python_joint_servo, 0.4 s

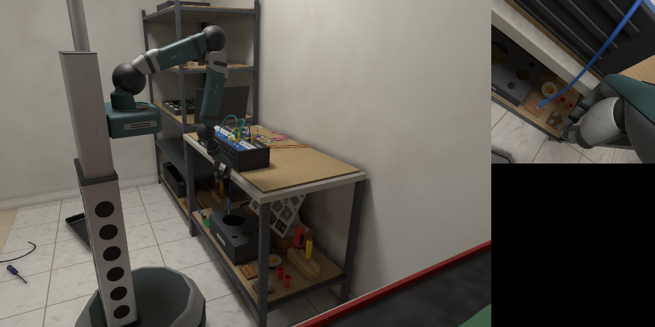R joints 10 61 132 -35 0, 386 -40 768, -26 5 -97, 95 -17 -26, 0, tips 15 40 124, 17 53 126, 6 44 74. Torso joints 735. Base. Camera -190 -1230 1339, 48 80 -35, 86 -51 0
arm.servo_j([0.168, 1.057, 2.305, -0.602, 0.005])
arm.gripper.move(0.000)
arm.move_thumb(0.015, 0.040, 0.124)
arm.move_index(0.017, 0.053, 0.126)
arm.move_middle(0.006, 0.044, 0.074)
torso.move(0.735)
base.move(0.000, 0.000, 0.000)

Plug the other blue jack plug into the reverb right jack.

arm.servo_j([0.095, 1.168, 2.341, -0.869, -0.302])
arm.gripper.move(0.011)
arm.move_thumb(0.015, 0.028, 0.124)
arm.move_index(0.015, 0.066, 0.125)
base.move(0.000, 0.000, -0.001)
